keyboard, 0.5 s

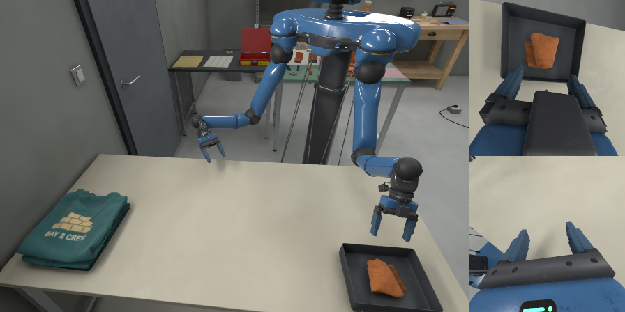R -114 819 1035, 45 53 -72, -85 0 -53, 74. L 496 743 511, -15 88 -45, -98 -8 18, 92. Base. Camera 907, -2 62 79, 100 3 0

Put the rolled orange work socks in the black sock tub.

R> d1 r24 w7 z15 L> a8 r10 w63 k5 e4 l1
